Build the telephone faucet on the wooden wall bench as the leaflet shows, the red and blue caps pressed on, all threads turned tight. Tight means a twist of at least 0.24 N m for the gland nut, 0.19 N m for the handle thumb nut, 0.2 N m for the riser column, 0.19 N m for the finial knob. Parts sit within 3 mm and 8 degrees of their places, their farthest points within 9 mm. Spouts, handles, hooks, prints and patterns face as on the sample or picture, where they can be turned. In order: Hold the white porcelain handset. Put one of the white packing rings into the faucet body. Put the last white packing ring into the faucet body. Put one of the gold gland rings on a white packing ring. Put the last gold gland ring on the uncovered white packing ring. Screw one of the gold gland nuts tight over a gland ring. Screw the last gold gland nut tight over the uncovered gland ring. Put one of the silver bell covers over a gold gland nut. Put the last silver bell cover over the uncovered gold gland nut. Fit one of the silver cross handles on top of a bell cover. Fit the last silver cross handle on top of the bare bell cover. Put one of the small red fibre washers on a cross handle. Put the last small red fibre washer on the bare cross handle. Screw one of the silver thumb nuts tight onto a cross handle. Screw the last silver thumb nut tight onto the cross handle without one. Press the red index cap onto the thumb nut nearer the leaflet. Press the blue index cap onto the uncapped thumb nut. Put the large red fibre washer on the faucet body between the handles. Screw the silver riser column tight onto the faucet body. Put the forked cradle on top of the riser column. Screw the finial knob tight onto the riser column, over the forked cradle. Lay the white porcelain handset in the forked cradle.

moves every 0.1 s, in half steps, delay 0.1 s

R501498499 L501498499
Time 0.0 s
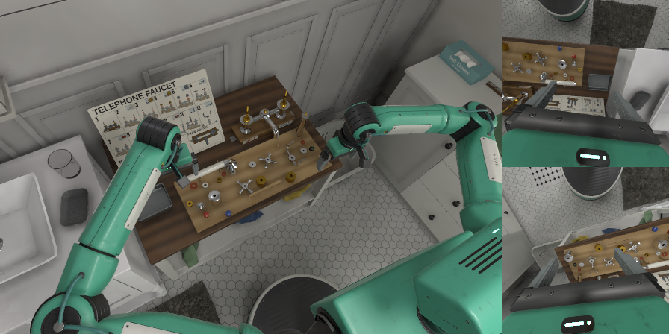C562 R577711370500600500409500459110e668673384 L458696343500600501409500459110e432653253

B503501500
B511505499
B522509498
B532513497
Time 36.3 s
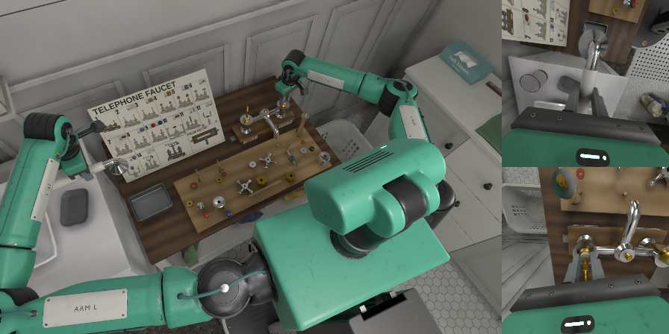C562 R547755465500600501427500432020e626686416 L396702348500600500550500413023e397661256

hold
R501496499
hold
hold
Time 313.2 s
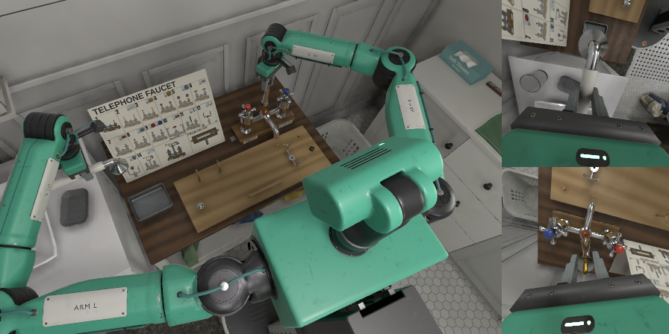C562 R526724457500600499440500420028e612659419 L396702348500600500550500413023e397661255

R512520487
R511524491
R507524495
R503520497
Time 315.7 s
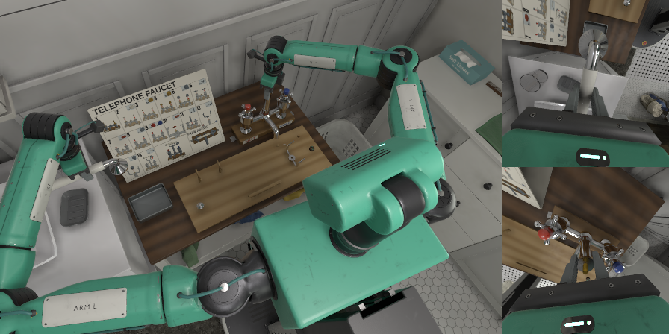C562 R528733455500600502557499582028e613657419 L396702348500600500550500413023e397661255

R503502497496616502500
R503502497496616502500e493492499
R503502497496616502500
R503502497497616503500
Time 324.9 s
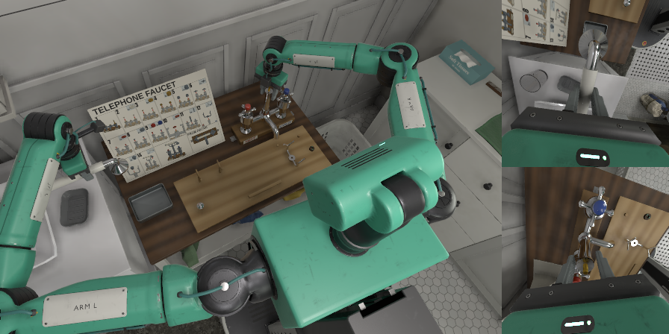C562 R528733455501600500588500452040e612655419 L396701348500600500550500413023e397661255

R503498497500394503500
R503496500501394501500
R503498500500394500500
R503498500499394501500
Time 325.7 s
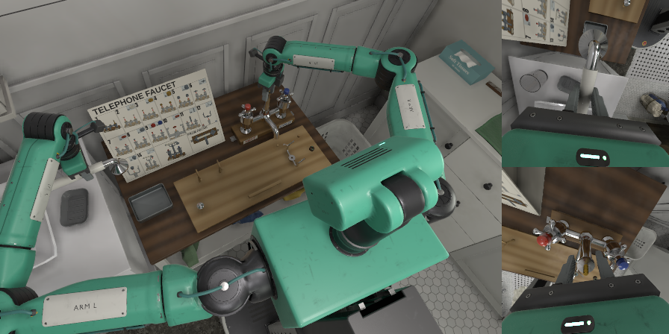C562 R528733455500600501533499595040e613659419 L396702348500600500550500413023e397661255

R501496499499394501500
R503498500499394501500
R504500498501392501500
R503500497501394501500
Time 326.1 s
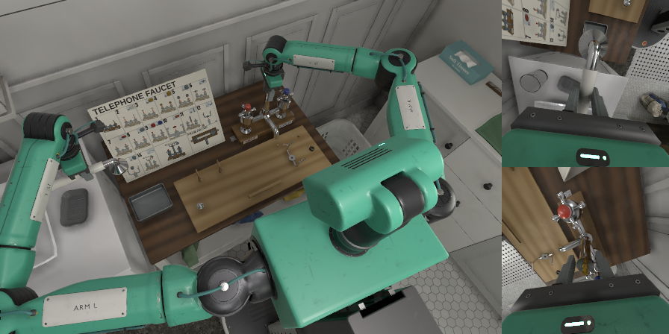C562 R528733455500600500463500593040e614660419 L396702348500600500550500413023e397661255

R504498498500394500500e492500500
R503498500500402500500
R501496499500440500500
R504498498500478500500
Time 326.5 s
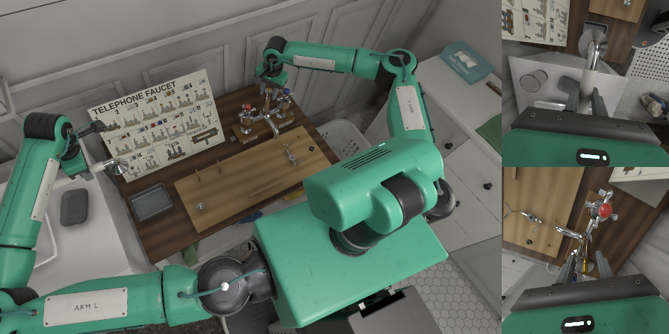C562 R528733455500600501408500538040e614661419 L396702348500600500550500413023e397661255

hold
hold
R501498499500502500460
hold
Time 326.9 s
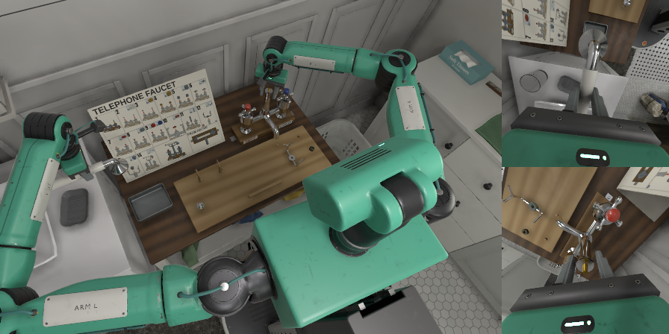C562 R528733455500600501404500529040e614661419 L396701348500600500550500413023e397661255

hold
hold
R501498499499506501500
R501498499499544501500
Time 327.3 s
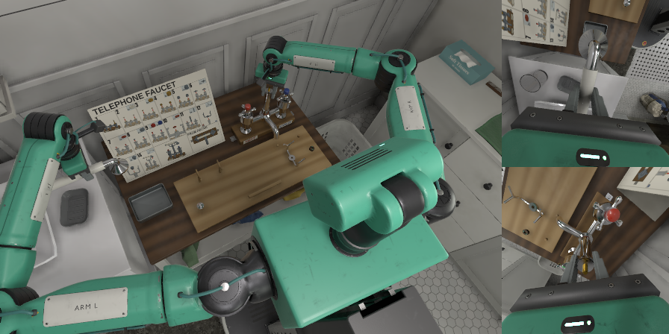C562 R528733454501600501405501530028e614661419 L396701348500600500550500413023e397661255

R501498499499586501500
R501498499500604500500
R501498499500606500500
R501498499500608500500
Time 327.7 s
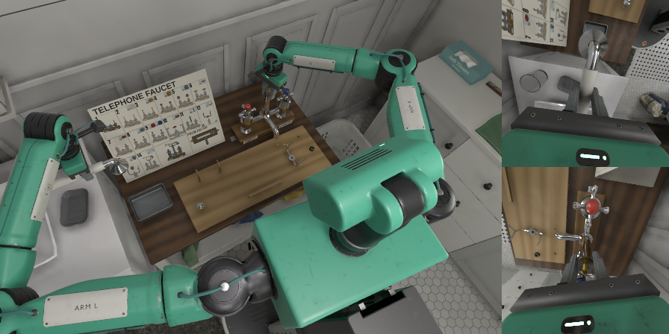C562 R528733454500600500433500574028e614661419 L396701348500600500550500413023e397661255

R501498499499608499500e493492499
R503498497499608499500
R503498497499606499500
R503498497499606499500
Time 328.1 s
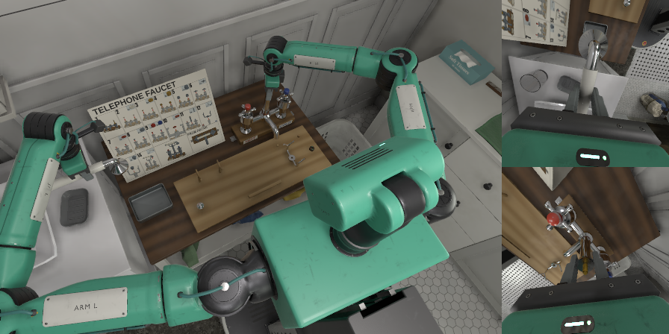C562 R528733454500600500510500600028e614659419 L396701348500600500550501413023e397661255

R503498497499606499500
R503498497499606499500e486492501
R503498497497606497500
R503500497497606497500
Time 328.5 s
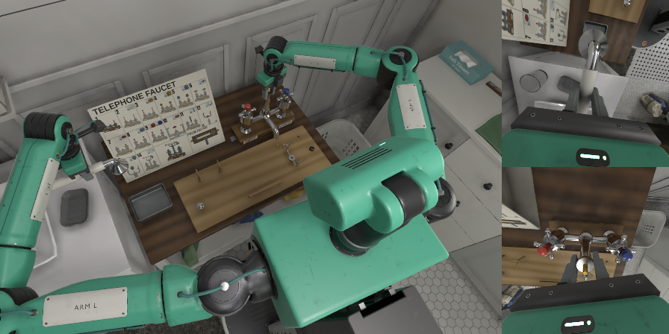C562 R528733455499600501579500561028e613657419 L396701348500600500550500413023e397661255

R503500497499606499500
R503500497499606499500
R503500497499606499500e490492499
R503500497499606499500
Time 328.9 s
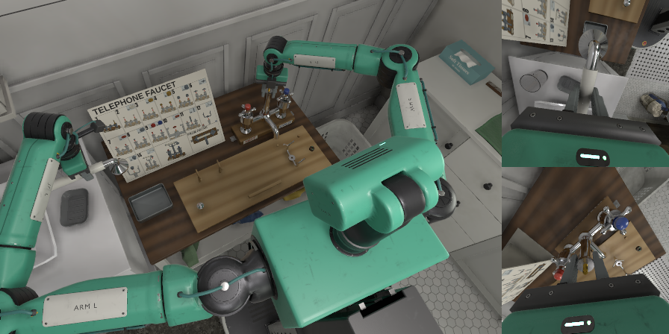C562 R528733455499600501599501484028e613656419 L396702348500600500550500413023e397661255

R503500497497608497500
R503500497497606497500
R503500497497606497500
R503500497497606497500e486488498
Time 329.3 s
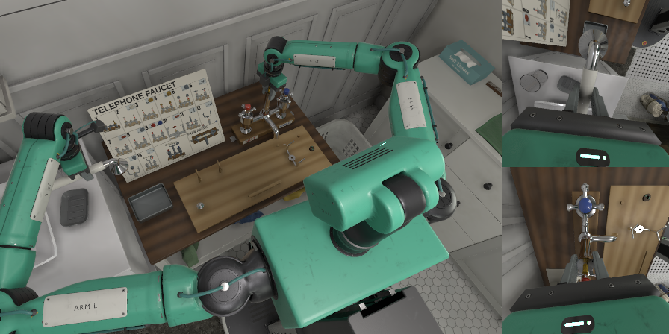C562 R528733455499600501547501412028e612653419 L396701348500600500550500413023e397660255

R503500497496600499500
R503500497496562499500
hold
R501500496496502499500
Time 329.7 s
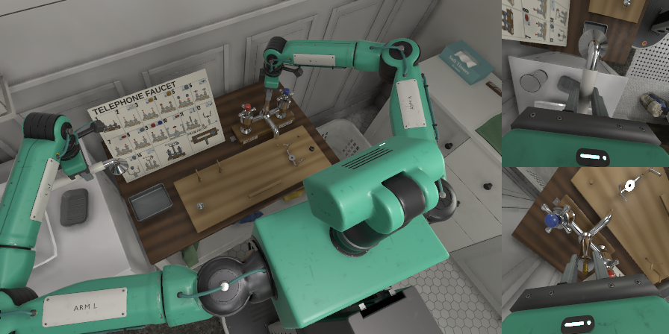C562 R528733455500600502491502400028e611651418 L396702348500600500550500413023e397660255

hold
R501500496496500499512
hold
R503500497496498499500
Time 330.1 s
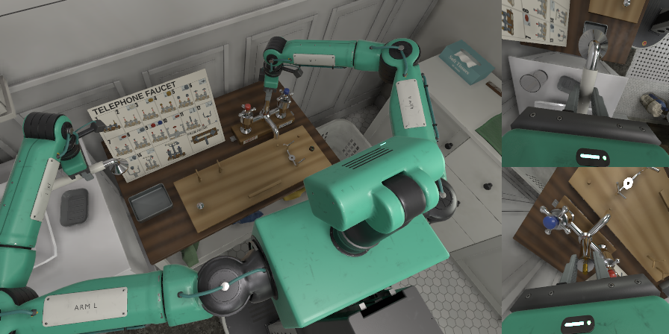C562 R528734454500600501490501400040e611651418 L396702348500600500550500413023e397660255

hold
R504496498499492501500
R504496498499454501500
R504498498500414500500
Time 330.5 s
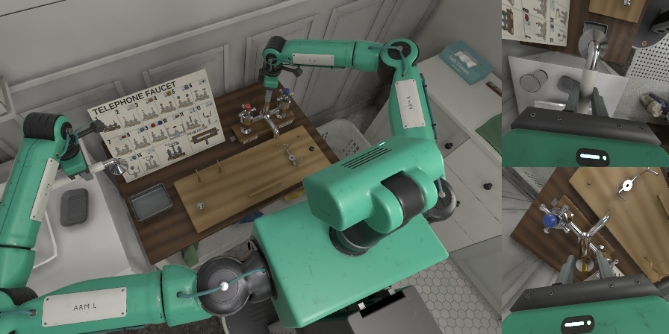C562 R528733454500600500506500400040e611652418 L396701348500600500550500413023e397660255

R504500498501398501500
R504500498500394503500
R503498500500394503500
R503496500501394501500
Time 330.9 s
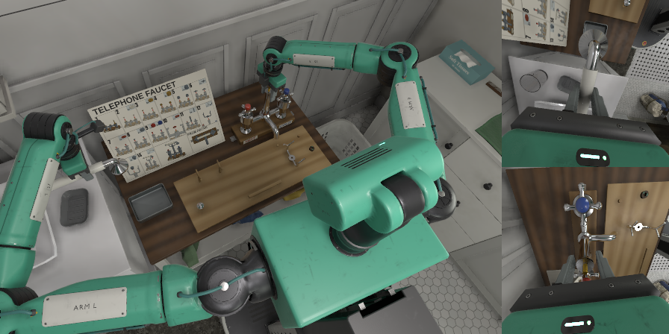C562 R528734454500600499569500428040e612654419 L396702348500600500550500413023e397660255

R504498498501394501500e493508502
R503498497500394500500
R501498499501394501500
R503498500500394503500
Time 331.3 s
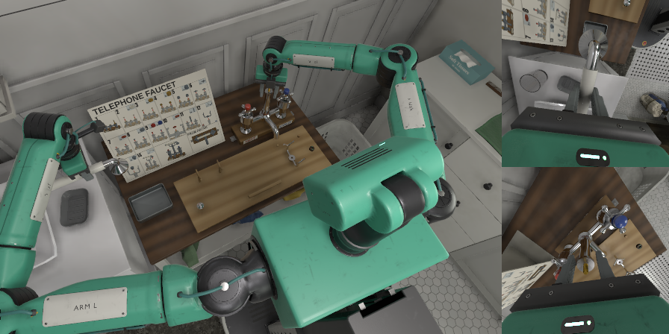C562 R528733454500600500599500511040e612657419 L396702348500600500550500413023e397661255

R506498500499394501500
R504498498501396501500
R503498497501394501500e497506500
R503498497499394501500
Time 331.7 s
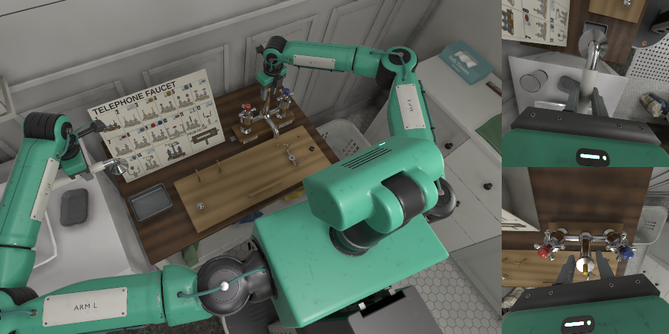C562 R528733454500600500568500573040e613658419 L396702348500600500550500413023e397661255

R503498500499394501500
R503500500500394503500
R503498500501394501500
R503498497501394501500e494504500
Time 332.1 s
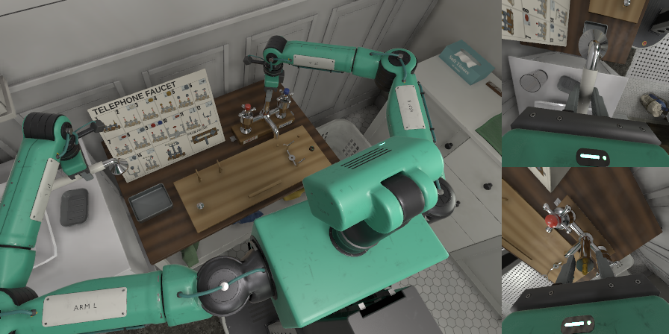C562 R528733455500600500483500599040e614660419 L396702348500600500550500413023e397661255

R503498497500394503500
R504498498499394501500
R504498498500396500500
R503498500501402501500
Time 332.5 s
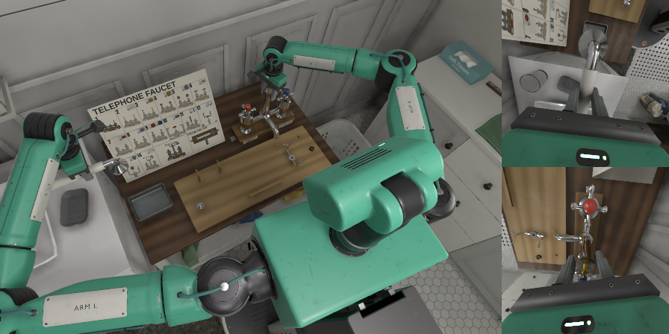C562 R528733454500600499423500564040e614661419 L396702348500600500550500413023e397661255

R503498500501438501500
R503498497500480500500
hold
hold
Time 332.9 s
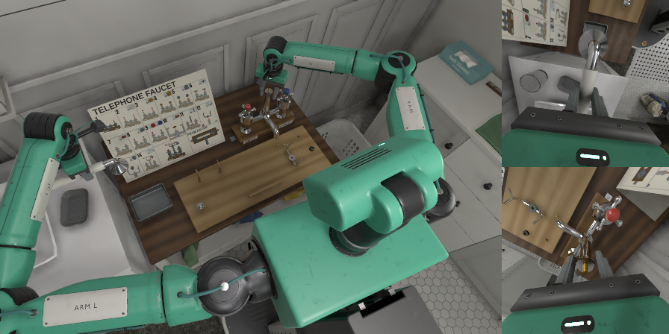C562 R528733454500600500405500531040e614662419 L396701348500600500550500413023e397661255

R503498500500500500460
hold
hold
hold
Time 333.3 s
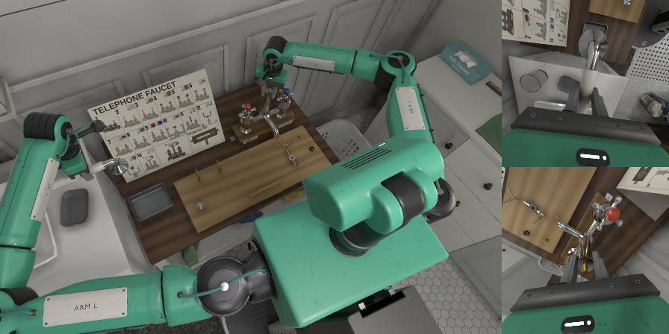C562 R528733454501600500405501531028e614662419 L396701348500600500550500413023e397661255

R501498499499508501500
R501498499501544501500e494496500
R503498500501584501500
R503498500500602500500
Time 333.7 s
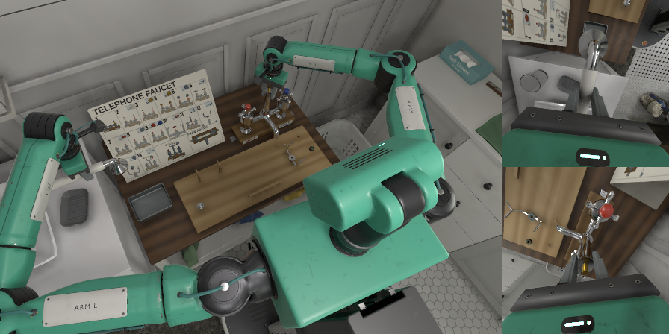C562 R528733454500600500415500552028e614662419 L396701348500600500550500413023e397661255

R503498500500604500500
R503498500500602500500e492492500
R503498500500602500500
R503498500499604499500
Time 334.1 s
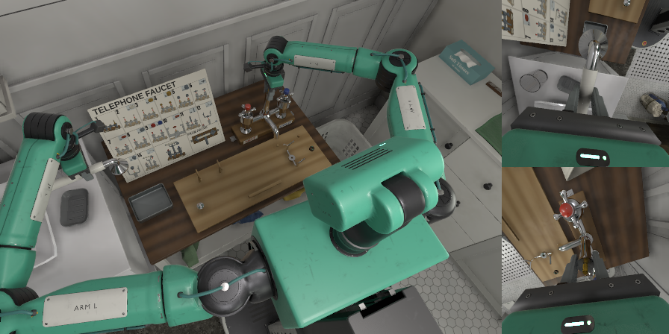C562 R528734454499600500478500597028e614660419 L396702348500600500550500413023e397661255

R503498500499604499500
R503498500499606499500
R503498500499606499500
R503498500499594499500e486490501
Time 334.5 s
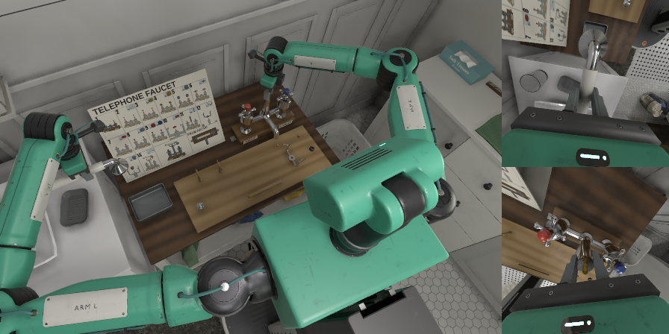C562 R528734454499600501549500587029e614659419 L396701348500600500550500413023e397661255

R503498500499574499500
R504498498500548500500
hold
hold
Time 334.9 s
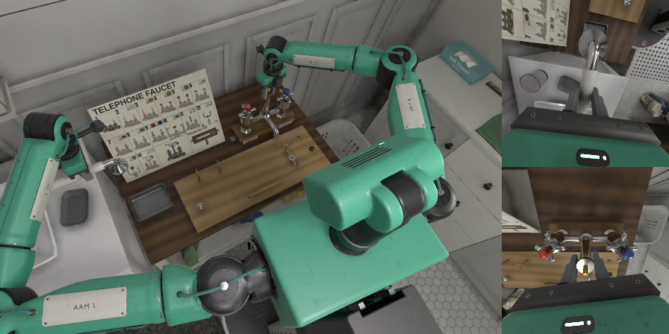C562 R528733455499600500577500563028e613658419 L396702348500600500550500413023e397660255

R506498497500514500512
hold
hold
hold
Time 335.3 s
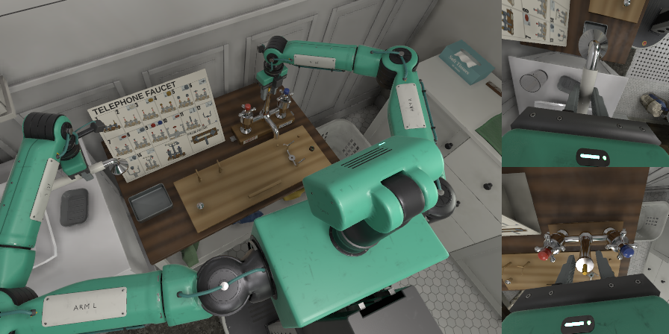C562 R528733455499600500580500560040e614658419 L396701348500600500550501413023e397660255

R501500499
hold
hold
hold
R504482498
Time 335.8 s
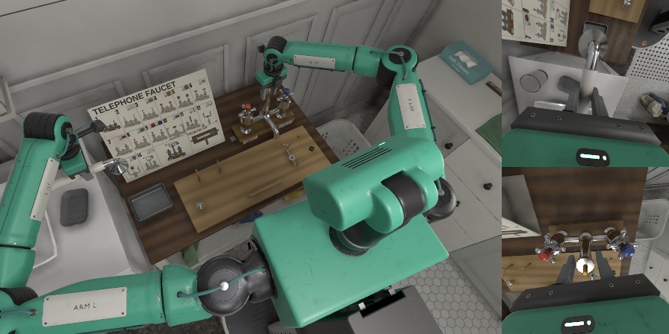C562 R528734455499600500581500558040e613658419 L396702348500600500550500413023e397660255

R504464498
R504446498
R504440496
R512464484
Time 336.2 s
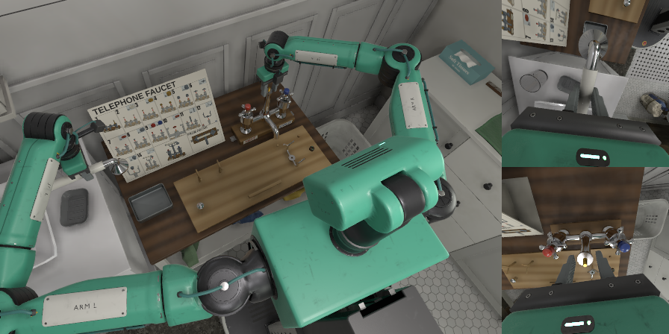C562 R528727455499600500581500558040e614654419 L396702348500600500550500413023e397660255

R524498471500502500500
R536530455500504500500
R544550440500506500500
R550560432500508500500
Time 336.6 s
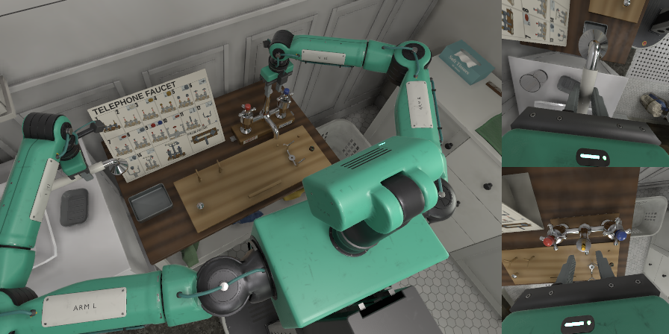C562 R532725448499600500582500557040e620653418 L396702348500600500550500413023e397660255

R551560430500510500500
R551562430500510500500e541518494
R551564430499508499500e535518494
R551562430497508500500
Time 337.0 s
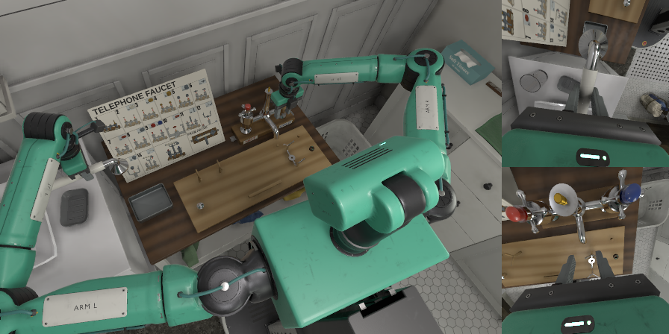C562 R544741432500600501586500551040e634658416 L396701348500600500550500413023e397660255

R550562432499508501500
R550562432500508500500
R544556437500506500500
R532544456
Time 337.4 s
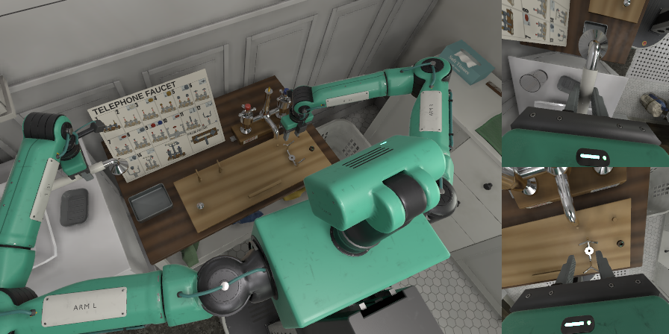C562 R553754418500600500589500546040e640663415 L396702348500600500550500413023e397660255

R517532475
R508516491e496504502
hold
hold
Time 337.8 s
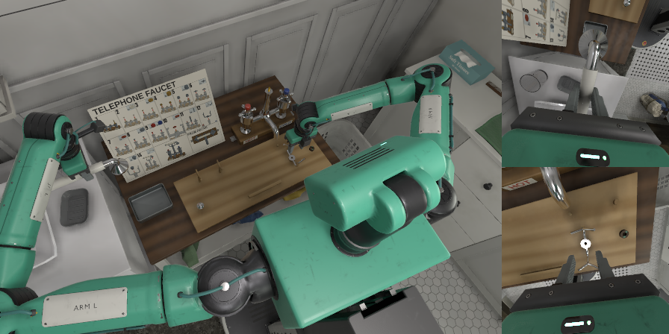C562 R558762412500600500589500545040e643666414 L396702348500600500550500413023e397660255

hold
hold
hold
hold
